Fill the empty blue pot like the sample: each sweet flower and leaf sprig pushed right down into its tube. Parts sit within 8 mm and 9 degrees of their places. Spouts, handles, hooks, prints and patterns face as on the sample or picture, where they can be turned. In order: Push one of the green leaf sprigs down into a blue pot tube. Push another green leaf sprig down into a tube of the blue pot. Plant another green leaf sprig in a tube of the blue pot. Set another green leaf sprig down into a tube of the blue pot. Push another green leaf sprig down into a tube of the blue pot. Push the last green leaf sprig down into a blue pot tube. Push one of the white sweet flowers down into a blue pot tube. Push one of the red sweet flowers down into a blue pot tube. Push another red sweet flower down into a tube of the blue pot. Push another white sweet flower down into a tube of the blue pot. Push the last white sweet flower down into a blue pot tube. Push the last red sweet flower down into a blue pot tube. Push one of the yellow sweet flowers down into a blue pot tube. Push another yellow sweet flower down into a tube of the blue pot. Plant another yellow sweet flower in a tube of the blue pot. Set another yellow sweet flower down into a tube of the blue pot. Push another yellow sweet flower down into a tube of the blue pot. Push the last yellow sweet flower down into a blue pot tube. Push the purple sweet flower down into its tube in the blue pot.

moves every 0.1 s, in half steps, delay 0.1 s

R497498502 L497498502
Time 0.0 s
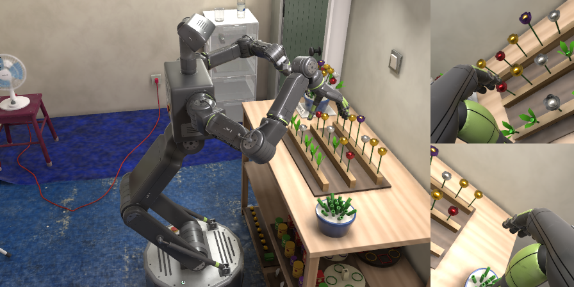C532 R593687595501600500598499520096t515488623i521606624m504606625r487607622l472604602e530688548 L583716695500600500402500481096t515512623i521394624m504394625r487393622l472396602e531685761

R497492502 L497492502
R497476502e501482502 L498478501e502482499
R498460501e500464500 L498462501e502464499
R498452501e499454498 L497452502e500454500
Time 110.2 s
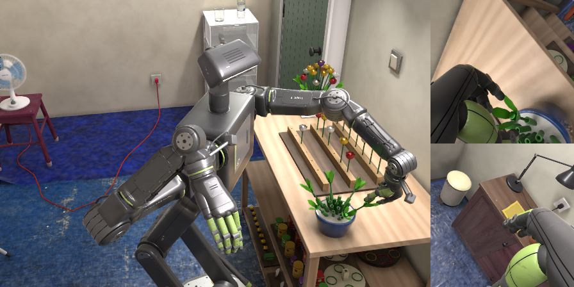C532 R502677442500600500557500418096t515488623i521606624m504606625r487607622l472604602e432680454 L628743546443577529419452468029t515484625i515423625m507457574r490460566l479461559e598673589

L486514508
L493506507
hold
hold
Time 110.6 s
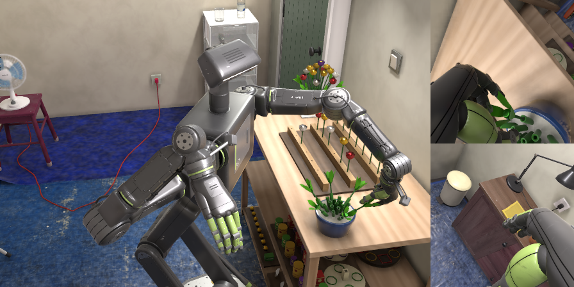C532 R502677442500600500557500418096t515488623i521606624m504606625r487607622l472604602e432680454 L627746547443577529419452468029t515484625i515423625m507457574r490460566l479461559e599674591

Lt500494500i499505500
Lt500488500i499511500
Lt500488500i500511500
Lt500488500i501512500
Lt501499500i501503500
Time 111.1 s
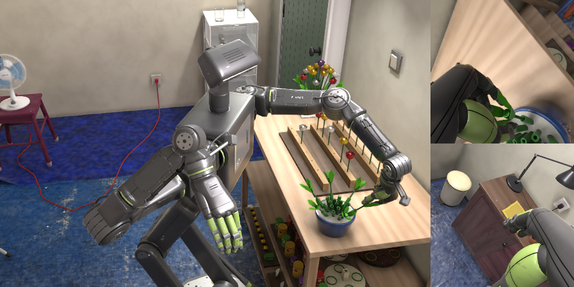C532 R502677442500600500557500418096t515488623i521606624m504606625r487607622l472604602e432680454 L627746547443577529419452468013t515473625i515433625m507457574r490460566l479461559e599674591

Lt501496498i501505498m500500499r500500499l500500499
Lt501495498i501506498m500500497r500500497l500500497
Lt500492498i500507498l501500497
Lm500500497r500500497
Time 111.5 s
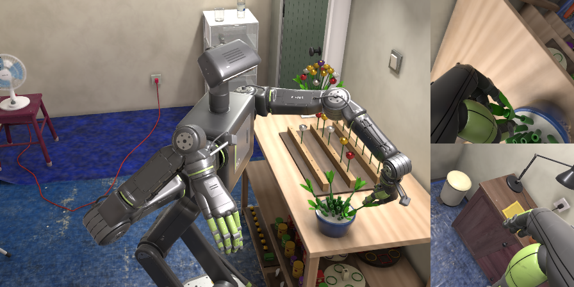C532 R502677442500600500557500418096t515488623i521606624m504606625r487607622l472604602e432680454 L626746547443577529419452468010t515471624i515436625m507457571r490460563l479461557e599674591

L499500503497504502500m500500497r500500497l501499498
L499502503493508504500i501506499m500500497l500500498
L496504505m500500497r500500497l500500498
L493508507
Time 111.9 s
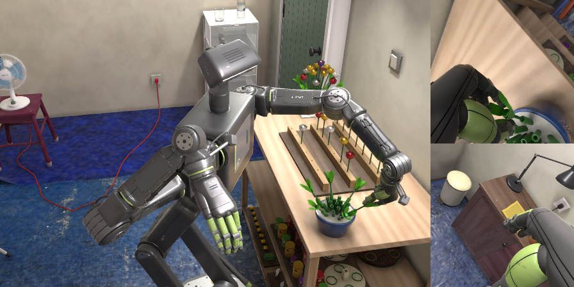C532 R502677442500600500557500418096t515488623i521606624m504606625r487607622l472604602e432680454 L627746547443576529418450472009t515470624i515436625m507456568r490460561l479461555e599674592

L490510506m500500497r500499498l500499498
L488510507
L488510507
L490510506m500499499r499499499l500499499
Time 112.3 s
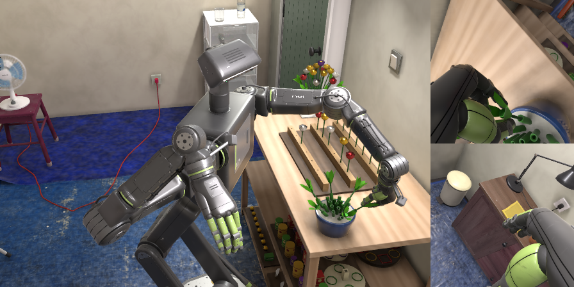C532 R502677442500600500557500418096t515488623i521606624m504606625r487607622l472604602e432680454 L625748548443577529418450472007t515469624i516438625m507456565r490459558l479460553e600674593

hold
hold
Lt500494499r500499499
Li500504499
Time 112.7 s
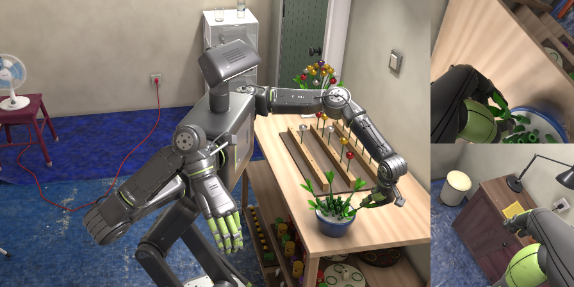C532 R502677442500600500557500418096t515488623i521606624m504606625r487607622l472604602e432680454 L625749548443577529418450472007t515469624i516438625m507455564r490459558l478459552e600674594

Lt500496499i500503499
L498500504t500499500i500501500
L499498503t500502500i500499500r500501501
Lt500504500i500496500
L501496502t500505500i500494500
